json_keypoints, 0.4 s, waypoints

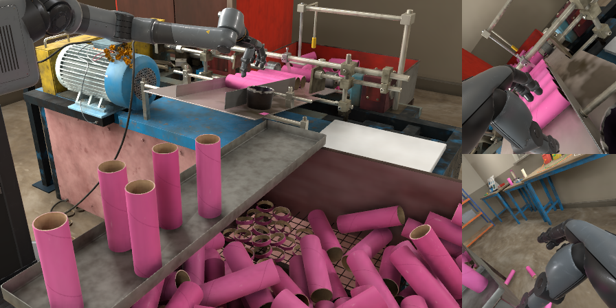R 369 -330 372, 76 47 -45, 49 -87 -8, 96, tips 17 -13 122, 29 106 123, 6 107 125, -18 107 121. L 282 822 347, -15 13 -98, 2 -99 -13, 74, tips 17 -1 123, 28 -91 125, 6 -92 125, -17 -92 121. Base. Camera 1272 -493 847, -57 69 -45, 77 63 -1
{"right": {"points": [277.8, -386.3, 425.9, 341.0, -279.9, 376.4, 397.4, -380.9, 367.3], "thumb": [16.8, -12.7, 121.9], "index": [29.1, 106.0, 123.5], "middle": [5.6, 107.0, 124.6], "ring": [-18.0, 106.8, 121.1]}, "left": {"points": [300.0, 806.7, 464.7, 283.2, 776.0, 340.8, 281.6, 868.7, 353.3], "thumb": [16.9, -1.5, 123.3], "index": [27.7, -91.5, 124.6], "middle": [5.6, -91.6, 124.6], "ring": [-16.6, -91.7, 121.2]}, "base": [0.0, 0.0, 0.000]}

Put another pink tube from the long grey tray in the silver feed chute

{"right": {"points": [277.8, -386.4, 425.8, 341.0, -280.0, 376.3, 397.4, -381.0, 367.2]}, "left": {"points": [366.2, 724.0, 496.9, 375.2, 674.2, 378.4, 388.7, 767.1, 377.6], "thumb": [17.0, -1.6, 123.2], "index": [27.6, -91.2, 124.5], "middle": [5.6, -91.3, 124.7], "ring": [-16.6, -91.4, 121.2]}}
